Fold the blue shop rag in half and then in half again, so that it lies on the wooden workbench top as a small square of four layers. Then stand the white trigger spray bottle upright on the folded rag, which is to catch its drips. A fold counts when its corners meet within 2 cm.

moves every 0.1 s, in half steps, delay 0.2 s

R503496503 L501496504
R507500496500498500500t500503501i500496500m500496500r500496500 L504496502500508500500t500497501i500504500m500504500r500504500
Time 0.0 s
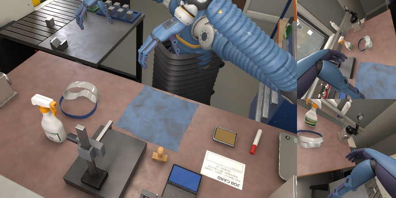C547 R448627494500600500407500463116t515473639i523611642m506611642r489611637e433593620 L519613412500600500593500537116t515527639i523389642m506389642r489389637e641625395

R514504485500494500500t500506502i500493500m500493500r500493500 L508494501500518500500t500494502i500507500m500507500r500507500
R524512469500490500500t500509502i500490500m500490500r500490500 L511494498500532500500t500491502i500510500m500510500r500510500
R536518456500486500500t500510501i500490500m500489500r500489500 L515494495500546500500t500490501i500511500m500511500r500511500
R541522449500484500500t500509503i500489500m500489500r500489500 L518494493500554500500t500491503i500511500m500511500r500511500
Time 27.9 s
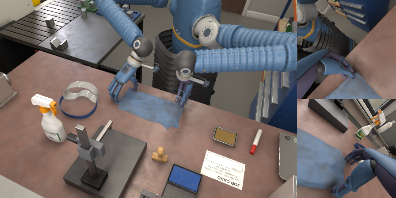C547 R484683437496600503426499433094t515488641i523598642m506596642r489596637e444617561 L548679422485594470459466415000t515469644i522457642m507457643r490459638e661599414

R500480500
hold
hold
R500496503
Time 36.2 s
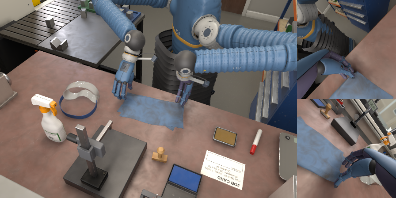C547 R486676433497600502459501409052t515504643i523572642m506571642r489573637e441620565 L548679422485594470459466415000t515469644i522457642m507457643r490459638e661599414

R504496507499492498500t500502500i500499500m500499500
R505496506499492498500t500507501i500496499m500498499
R505496506499490498500t500501500i500501500m500501500
R505496506497490497500i500501500m500501500
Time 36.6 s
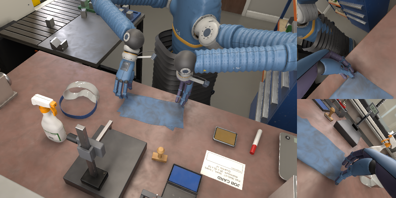C547 R487676434498600501464501407045t515510644i523571642m506571642r489572637e440621566 L548679422485594470459466415000t515469644i522457642m507457643r490459638e661599414

R504496507497492497500
R504498507499492498500
R505506506
R504514505
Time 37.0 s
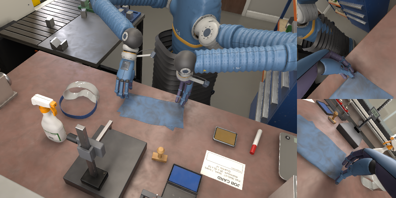C547 R487676434500600500471500404044t515512644i523571642m506571642r489572637e438623568 L548679422486594470459466415000t515469644i522457642m507457643r490459638e661599414

R500522503
R500522503
R500518503
R501512502
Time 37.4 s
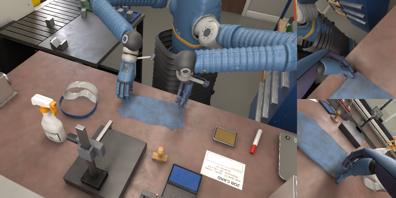C547 R488680435500600500472500404044t515512644i523571642m506571642r489572637e438625569 L548679422485594470459466415000t515469644i522457642m507457643r490459638e661599414

hold
hold
R500496503
hold
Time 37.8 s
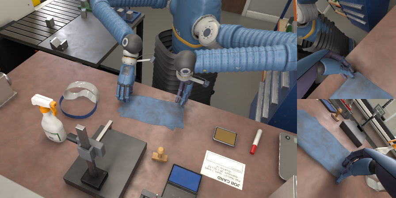C547 R488683434500600500472500404044t515512644i523571642m506571642r489572637e437627568 L548679422485594470459466415000t515469644i522457642m507457643r490459638e661599414

hold
hold
hold
R500496503
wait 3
R502498506t500504500i500497500m500497500r500497500
R502498509t500505500i500495500m500495500r500495500
R502496509t500505500
R502496509t499505500i500495500m500495500r500495500
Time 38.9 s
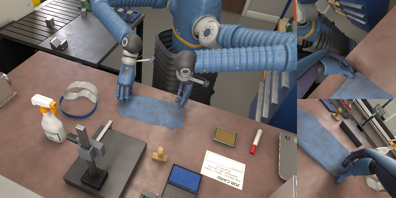C547 R488683435500600500472500404043t515512644i523570642m506571642r489572637e437627569 L548679422485594470459466415000t515469644i522457642m507457643r490459638e661599414

R503496510t499505500i500495500m500495500r500495500
R503496510t500505500i500495500r500495500
R504496507t500505500i500495500m500495500r500495500
R504498507t500505500i500495500m500495500r500495500
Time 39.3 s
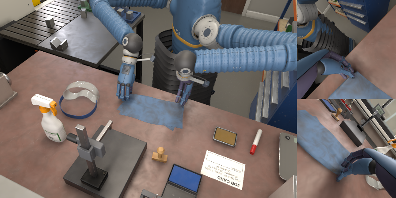C547 R488683436500600500472500404029t515520644i523564642m506564642r489565637e437627570 L548679422485594470459466415000t515469644i522457642m507457643r490459638e661599414

R502498509t500505500i500495500r500495500
R502496509t500505500i500495500m500495500r500495500
R502496509t500505499i500495500m500495500r500495500
R504496507i500495500r500495500
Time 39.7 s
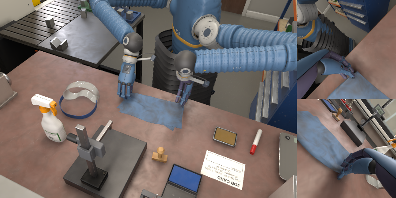C547 R488683437500600500472500404017t515525644i523558642m506558642r489559637e436627570 L548679422485594470459466415000t515469644i522457642m507457643r490459638e661599414

R504498507t500504499i500495500m500495500r500495500
R504498507t500505499i500495500m500495500r500495500
R501496507t500505499i500495500m500495500r500495500
Rt500505499i500494500m500495500r500495500
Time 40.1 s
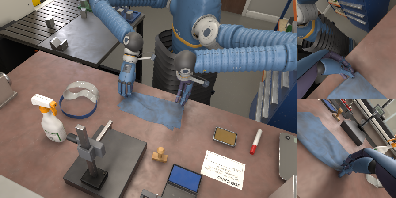C547 R489683438500600500472500404005t515532644i523552642m506553642r489552637e436626571 L548679422485594470459466415000t515469644i522457642m507457643r490459638e661599414

R501498504t499500500i499498499m500494499r500495500
Rm500493499r500495500
Rt500503500i499495498m500498498r500496500
Rt501511500i499492498m500497498r500497500
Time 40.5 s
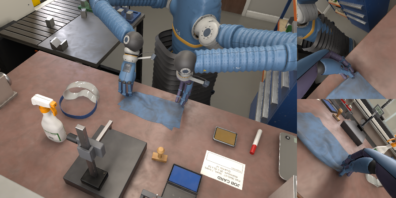C547 R489683439500600500472500404001t515533644i524549644m506550643r489546637e436626571 L548679422485594470459466415000t515469644i522457642m507457643r490459638e661599414

Rt501518498i498489496m500496497
Rt501520498i497489495
hold
hold
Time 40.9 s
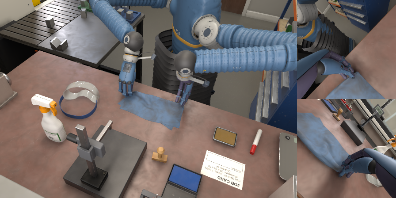C547 R489683439500600500472500404000t515533644i523548643m507549643r489542638e436626571 L548679422485594470459466415000t515469644i522457642m507457643r490459638e661599414

Rt501516498i498492496m499497497r500502500
R501498502t500502501i499503499m499505499r500511501
R500498500t500487501i500515500m500515500r500524502
Rt500481501i500518500m500516500r500519500
Rt500479499i500518500m500513500r500510498
Rt500485499i499513500r500507499
Rt500491499i499508499r500505500
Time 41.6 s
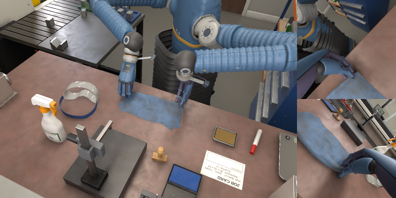C547 R489683439500600500472500404021t515524645i523560642m506562642r489562639e436626571 L548679422485594470459466415000t515469644i522457642m507457643r490459638e661599414

hold
hold
R500496500t501501499i501497500
Rt501502500i501495501
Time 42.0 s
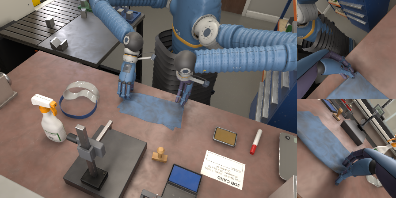C547 R489683439500600500472500404046t515509644i522573641m506568642r489568638e436626571 L548679422485594470459466415000t515469644i522457642m507457643r490459638e661599414

R500494497t500504500
R502488499t499503500
R501478502i500499500
R501464502
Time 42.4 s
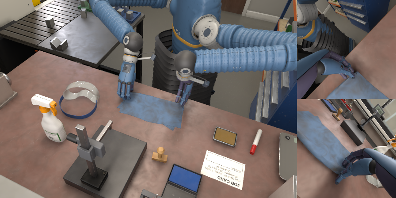C547 R489683438500600500472500404041t515512644i523569642m506568642r489568638e436626571 L548679422485594470459466415000t515469644i522457642m507457643r490459638e661599414

R499450496502502499500
R496452480506504498500
R489472459513506497500
R485490442517508496500
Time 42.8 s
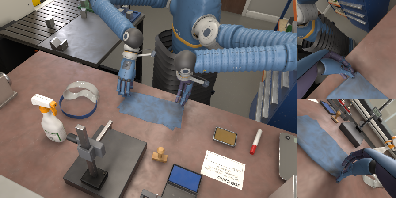C547 R488677437500600500472500404038t515515644i523568642m506568642r489568638e437623570 L548679422486594470459466415000t515469644i522457642m507457643r490459638e661599414

R482496436516508494500
R483498443515506495500
R486498456513506497500
R493496474
